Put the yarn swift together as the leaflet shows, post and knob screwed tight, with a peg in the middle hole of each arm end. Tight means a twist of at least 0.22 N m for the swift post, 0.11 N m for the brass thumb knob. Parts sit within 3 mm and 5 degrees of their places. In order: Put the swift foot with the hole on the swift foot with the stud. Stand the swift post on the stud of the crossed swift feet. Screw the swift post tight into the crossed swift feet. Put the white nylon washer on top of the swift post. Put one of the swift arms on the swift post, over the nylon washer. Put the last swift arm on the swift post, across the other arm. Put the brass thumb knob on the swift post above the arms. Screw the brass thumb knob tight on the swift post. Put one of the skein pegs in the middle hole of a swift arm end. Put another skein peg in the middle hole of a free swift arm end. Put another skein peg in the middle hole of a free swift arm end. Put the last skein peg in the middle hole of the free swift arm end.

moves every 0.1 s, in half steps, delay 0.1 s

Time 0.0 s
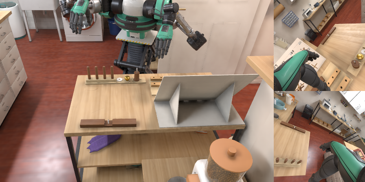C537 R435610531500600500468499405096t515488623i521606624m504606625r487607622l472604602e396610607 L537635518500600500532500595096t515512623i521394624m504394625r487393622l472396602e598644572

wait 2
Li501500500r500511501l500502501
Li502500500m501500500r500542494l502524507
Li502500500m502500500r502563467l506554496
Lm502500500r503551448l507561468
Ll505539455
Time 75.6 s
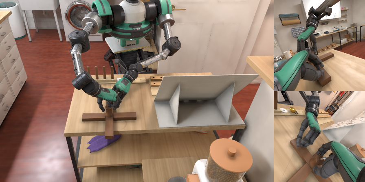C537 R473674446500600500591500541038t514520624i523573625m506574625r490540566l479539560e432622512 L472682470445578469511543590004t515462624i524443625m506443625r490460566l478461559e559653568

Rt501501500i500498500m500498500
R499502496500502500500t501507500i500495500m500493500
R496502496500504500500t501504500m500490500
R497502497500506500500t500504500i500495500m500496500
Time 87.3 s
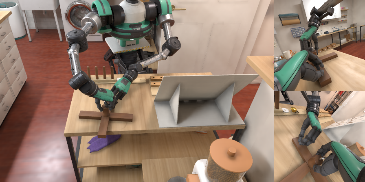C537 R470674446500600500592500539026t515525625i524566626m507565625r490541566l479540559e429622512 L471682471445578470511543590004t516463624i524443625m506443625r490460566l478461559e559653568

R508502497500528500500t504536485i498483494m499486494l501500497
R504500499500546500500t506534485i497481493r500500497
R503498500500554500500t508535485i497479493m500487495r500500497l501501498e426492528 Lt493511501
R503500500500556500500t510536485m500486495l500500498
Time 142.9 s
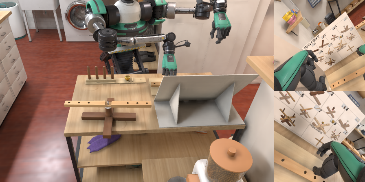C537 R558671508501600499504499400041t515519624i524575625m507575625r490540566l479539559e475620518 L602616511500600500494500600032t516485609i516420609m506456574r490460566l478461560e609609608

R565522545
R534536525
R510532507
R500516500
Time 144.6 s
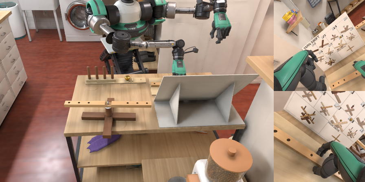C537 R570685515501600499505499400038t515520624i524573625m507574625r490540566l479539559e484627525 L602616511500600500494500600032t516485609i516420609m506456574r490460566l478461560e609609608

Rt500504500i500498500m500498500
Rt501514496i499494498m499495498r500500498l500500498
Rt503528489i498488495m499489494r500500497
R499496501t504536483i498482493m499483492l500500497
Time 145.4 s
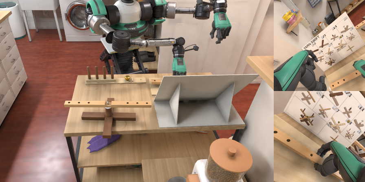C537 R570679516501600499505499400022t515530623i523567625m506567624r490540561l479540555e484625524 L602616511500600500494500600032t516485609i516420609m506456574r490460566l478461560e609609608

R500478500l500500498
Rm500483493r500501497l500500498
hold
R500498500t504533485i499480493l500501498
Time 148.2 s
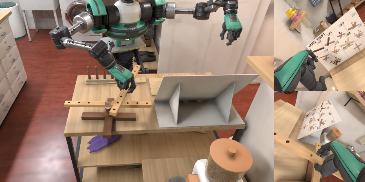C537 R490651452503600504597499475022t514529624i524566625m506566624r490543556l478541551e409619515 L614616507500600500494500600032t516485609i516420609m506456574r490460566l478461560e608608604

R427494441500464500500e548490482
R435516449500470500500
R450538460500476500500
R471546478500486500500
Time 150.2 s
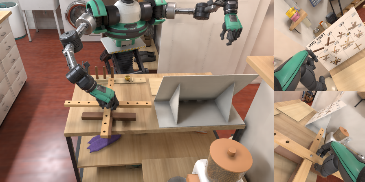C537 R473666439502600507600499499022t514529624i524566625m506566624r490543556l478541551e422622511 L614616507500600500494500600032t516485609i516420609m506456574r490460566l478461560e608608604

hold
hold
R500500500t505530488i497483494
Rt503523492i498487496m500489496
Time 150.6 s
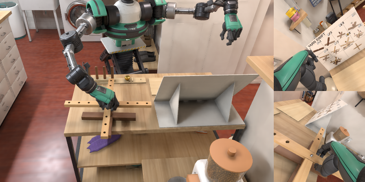C537 R473667439502600507600498499022t514529624i524566625m506566624r490543556l478541551e422623511 L614616507500600500494500600032t516485609i516420609m506456574r490460566l478461560e608608604

Rt501508498i500496499m500496499
Rt500499500i501500500m500501500
Rt500499500i500501500
Rt500499500i500502500m500502500
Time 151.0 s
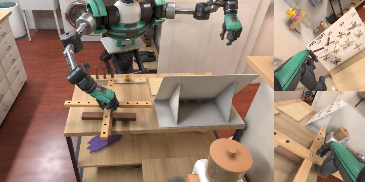C537 R473667439502600507600498499025t514527624i524567625m506568625r490543556l478541551e422623511 L614616507500600500494500600032t516485609i516420609m506456574r490460566l478461560e608608604

Rt500499500i500503500m500502500
Rt500494500i500506500m500506500r500499501l500499501
Rt500489500i500509500m500510500r500497503l501498503
Rt501491500i500507500m500507500r500498506l500498505
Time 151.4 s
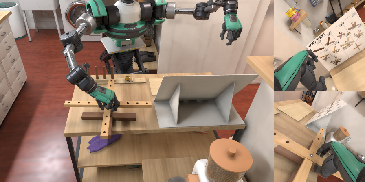C537 R473667439502600507600498499033t514523624i524572625m506572625r490542557l478541552e422623511 L614616507500600500494500600032t516485609i516420609m506456574r490460566l478461560e608608604

Rr500499504
Rr500500503
Rr500500502l501500502
R500496503r500500502
R500472503500502500500r500500502l501500502
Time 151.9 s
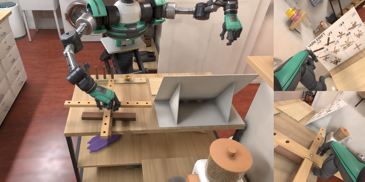C537 R473667439502600507600498499046t515516624i524577625m506577625r490540562l478539556e422623511 L614616507500600500494500600032t516485609i516420609m506456574r490460566l478461560e608608604

R502446507500506500500r500500502l500500502
R506434523499516501500r500500502
R508442541499528501500r500500502e421484527
R508466552500534500500
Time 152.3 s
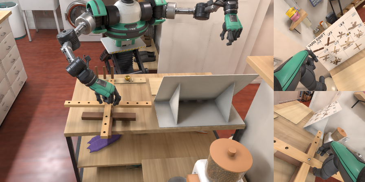C537 R473658441501600506600499493046t515516624i524577625m506577625r490540565l479539559e416620512 L614616507500600500494500600032t516485609i516420609m506456574r490460566l478461560e608608604

R510492556500536500500
R512508556500536500500
R514508555500536500500
R514508555500538500500
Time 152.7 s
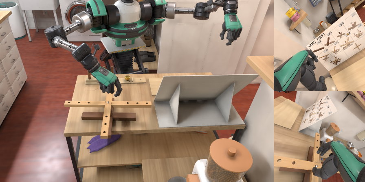C537 R475654452502600505594499467046t515516624i524577625m506577625r490540566l478539559e400619520 L614616507500600500494500600032t516485609i516420609m506456574r490460566l478461560e608608604

R512508556500538500500
R512508556500538500500
R512506554500538500500
R512508554500536500500
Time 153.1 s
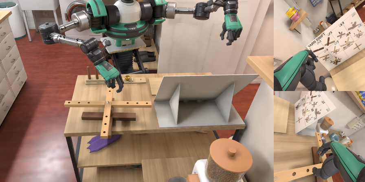C537 R479656466504600503579499438046t515516624i524577625m506577625r490540566l479539559e389618528 L614616507500600500494500600032t516485609i516420609m506456574r490460566l478461560e608608604

R512508554500536500500
R512506554500538503500
R511506555500538503500
R512506556501538501500
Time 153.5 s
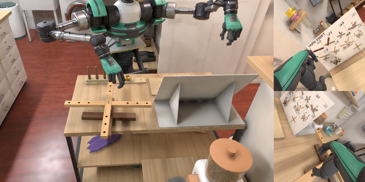C537 R481658476504600502562499421046t515516624i524577625m506577625r490540566l479539559e387617530 L614616507500600500494500600032t516485609i516420609m506456574r490460566l478461560e608608604

R514508555501538501500
R512508554500538503500
R512508554500538503500e522500477
R512508554501536501500
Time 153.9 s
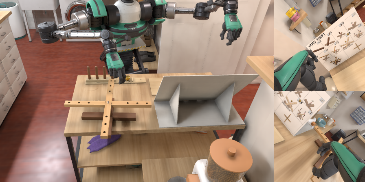C537 R484659488504600500537499407046t515516624i524577625m506577625r490540566l479539559e389618529 L614616507500600500494500600032t516485609i516420609m506456574r490460566l478461560e608608604

R514508555501536501500
R514508555500538503500
R514508555500538503500
R514508555501536501500
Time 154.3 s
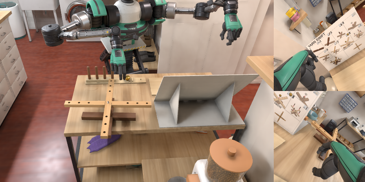C537 R487661501503600499506499400046t515516624i524577625m506577625r490540566l479539559e400620520 L614616507500600500494500600032t516485609i516420609m506456574r490460566l478461560e608608604

R514508555503536503500e569510463
R512508556503538503500e574496463
R514508555503538503500e577468466
R514508555503536503500e580436472
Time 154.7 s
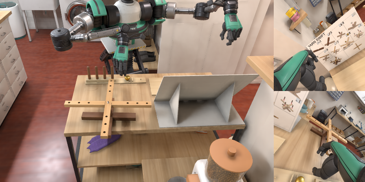C537 R489663512503600499481500402046t515516624i524577625m506577625r490540566l479539559e410621514 L614616507500600500494500600032t516485609i516420609m506456574r490460566l478461560e608608604

R512510554501536504500e580428477
R509528551501536504500e583456486
R511546544501532501500e573486490
R506554525501518501500e549498495
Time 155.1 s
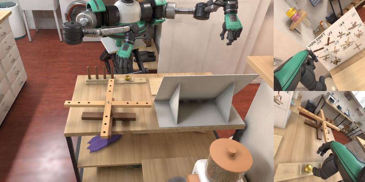C537 R492667523502600499455500411046t515516624i524577625m506577625r490540566l479539559e428609509 L614616507500600500494500600032t516485609i516420609m506456574r490460566l478461560e608608604

R502550510501506501500e527496498
R499530501e511494500
R499508501
hold
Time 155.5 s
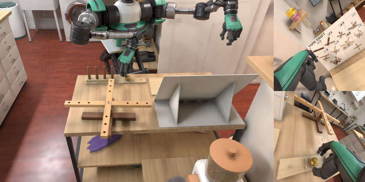C537 R493677527501600499448499415046t515516624i524577625m506577625r490540566l479539559e435609509 L614616507500600500494500600032t516485609i516420609m506456574r490460566l478461560e608608604

hold
R503514500e510494501
R503528500e514488500
R501528499e511494500
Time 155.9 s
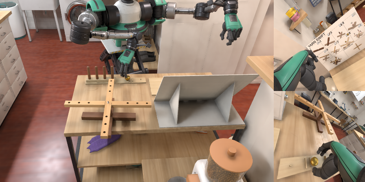C537 R493678527501600499448500415046t515516624i524577625m506577625r490540566l479539559e436608509 L614616507500600500494500600032t516485609i516420609m506456574r490460566l478461560e608608604

R500522500
hold
hold
R500500500
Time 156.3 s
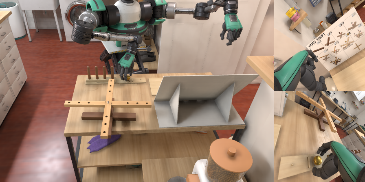C537 R493683527501600499448500415046t515516624i524577625m506577625r490540566l479539559e438608509 L614616507500600500494500600032t516485609i516420609m506456574r490460566l478461560e608608604

R500500500
Rt500502500i500497500m501498500
Rt500508500i500492500m501493500
Rt500512500i500488500m500489500
Rt500505500i500496500m500496500
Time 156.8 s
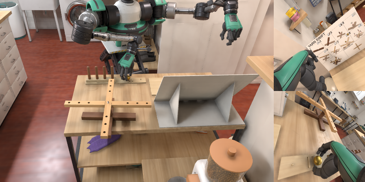C537 R493683527501600499448500415037t515520624i524572625m507573625r490540566l479539559e438608509 L614616507500600500494500600032t516485609i516420609m506456574r490460566l478461560e608608604

Rt500504500i499498500m500499500r500500499
Rt501506499i499498499m500498499r500500497l501500498
R500498500t501509498i499495499m500495499
R500488500t501509498i500494499m500495499r500500497l501501497e497486500
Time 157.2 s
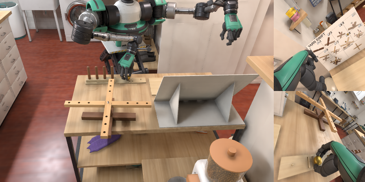C537 R493683527501600499448500415026t515527624i523568625m506569625r490540564l479539558e438608509 L614616507500600500494500600032t516485609i516420609m506456574r490460566l478461560e608608604

R500476500t500508498m500495499r500500497e500474503
R499474501l500500498e497470503
R499476501t500509498i499495499m500495499r500500497l500500498e499472504
R500484500l500500498e501480504
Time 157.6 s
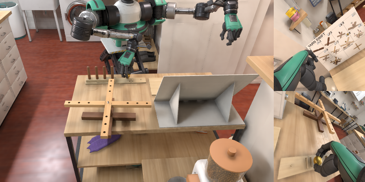C537 R493678527501600499448500415025t515527624i524567625m507568625r490540561l479540555e437602509 L614616507500600500494500600032t516485609i516420609m506456574r490460566l478461560e608608604

Rt501509498r500501497l500501498
hold
Rr500501498l500501498
hold
Lt500502503i500497505m500500504
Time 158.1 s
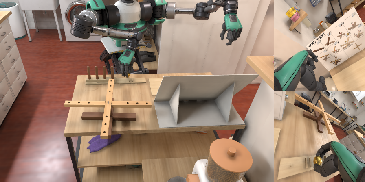C537 R493677527501600499448500415025t515527624i524567625m507568625r490541558l478541552e437601509 L614616507500600500494500600032t516485609i516420609m506456574r490460566l478461560e608608604

Rr499501499l500501499 Lt502509511i501489513m499495523
Lt500517515i504480515m499472544
Lt500522511i505480509m500449544
Rr500501499 Lt498517504i506490503m501445526
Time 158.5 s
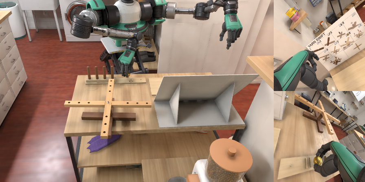C537 R493677527501600499448500415025t515527624i524567625m507568625r490542556l478542551e437601509 L614616507500600500494500600072t516503624i519399625m505431618r490460566l478461560e608608604

Li505495500m502463507
Lt499504499m501483500
hold
R500496497t501511498i499494499m499494498
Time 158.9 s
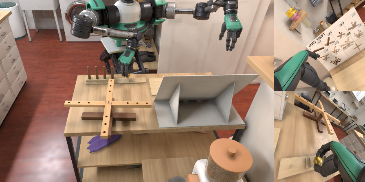C537 R493677527501600499448500415025t515527624i524567625m507568625r490543556l478542551e437601509 L614616507500600500494500600096t515512623i524396625m506394625r490460566l478461560e608608604

R495480485500494500500t502513497m499493498e486466509
R492464468500486500500i499493499e461452512
R486462445500476500500t501514497i499492498m500492498e430468515
R480470425501466501500e408482520
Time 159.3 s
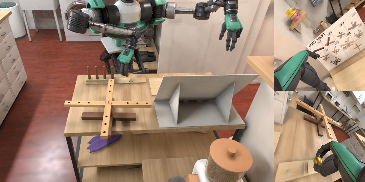C537 R492671519501600499457500410024t516527624i523566626m506567625r490543556l478542551e429595512 L614616507500600500494500600096t515513623i524396625m506394625r490460566l478461560e608608604

R477476417501462501500e400504523
R479474413499462501500
R477476414497462500500t501513496i499494498m500494497
R479476416499462499500t501512497m500494498
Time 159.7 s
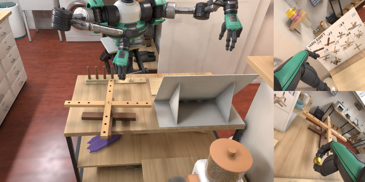C537 R487666501500600500485500401024t515527625i523566625m506567625r490543556l478542551e408596518 L614616507500600500494500600096t515513623i524396625m506394625r490460566l478461560e608608604

R477474414499462499500t501511497i500495499m500495498
R479474413497462500500t501513497i500494499m500494498
R479476413497462500500t501514496i499493498m500493497
R480476414499462499500
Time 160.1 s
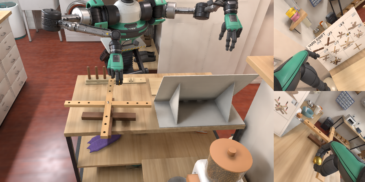C537 R482661482499600499513499401024t515527624i524566626m507567625r490543556l478542551e395600525 L614616507500600500494500600096t515513623i524396625m506394625r490460566l478461560e608608604

R479474416499462499500e475504520
R477474414497462500500
R479474413497462500500
R480474414499462499500t501515496
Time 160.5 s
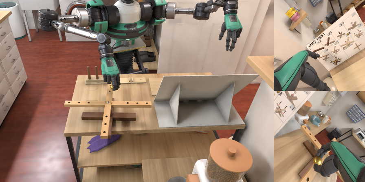C537 R477656465499600498538499407024t515527624i524566625m507567625r490543556l478542551e392601527 L614616507500600500494500600096t515513623i524396625m506394625r490460566l478461560e608608604

R480476417499464499500
R482482424499466499500
R489502451499478499500
R495524479499490499500
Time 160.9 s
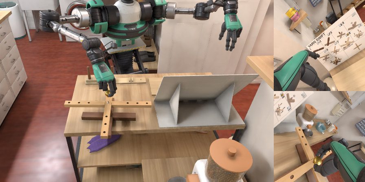C537 R473652448500600497560498420024t515527624i524566625m507567625r490543556l478542551e394601525 L614616507500600500494500600096t515513623i524396625m506394625r490460566l478461560e608608604

R499522496
hold
hold
hold
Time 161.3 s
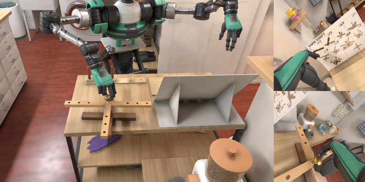C537 R473656447500600497562498422024t515527624i524566625m507567625r490543556l478542551e395603524 L614616507500600500494500600096t515513623i524396625m506394625r490460566l478461560e608608604

L483494497497498503500t500497501i500503501m500503500
L460492492494496506500t500492502i500508501m500509500
L436508488493496510500t500489501i500511500m500512500
L418528485490496513500t500488501m500512500e506518511
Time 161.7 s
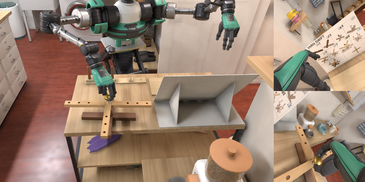C537 R473656447500600497562497422024t515527624i524566625m507567625r490543556l478542551e395603524 L608615506497600498492502600091t515507624i524402627m506400625r490460566l478461560e608609604

L411540483489494514500t500489500i500504498m500512500
L408542483489494517500t500489500i500506499m500512500
L408540483489496517500t500490500i500512500m500512500
L408542483488496516500t500490500i500512500m500512500
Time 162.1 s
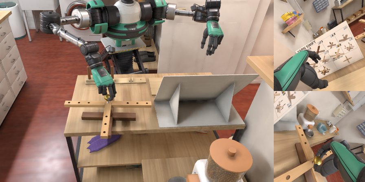C537 R473656447500600497562497422024t515527624i524566625m507567625r490543556l478542551e395603524 L586625501485598489487509599061t515491625i524414625m506417625r490460566l478461560e609615605

L408542483488496516500t500490500i500512500m500512500
L408542483488496516500t500491500i500512500m500512500e496522493
L406542482488496516500t500491500i500512500m500512500
L406542485488496513500t500490500i500512500m500513500
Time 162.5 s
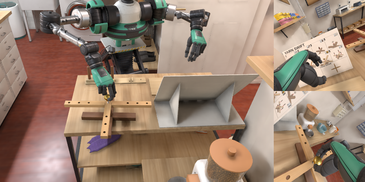C537 R473656447500600497562497422024t515527624i524566625m507567625r490543556l478542551e395603524 L568633497476595480482516597038t515482625i524428625m506430626r490460566l478461560e608619604

L406544485488496513500t500489500i500512500m500511500
L408544483486498514500t500488500i500508500m500506500
L408542483486498514500t500489500i500506500m500503500
L408542483488498513500t500494500e475536465
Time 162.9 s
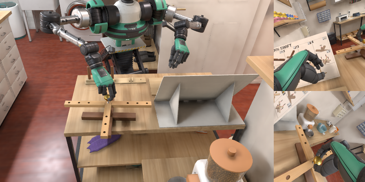C537 R473656447500600497562497422024t515527624i524566625m507567625r490543556l478542551e395603524 L547642493467590470478523595012t515468625i524441626m506442626r490460566l478461560e605626599

L405544483488498513500t500498499m500502499e471538464
L406542485488498513500t500499500i500501500m500501500
L406542485486498512500t500499500
L408544483486498512500
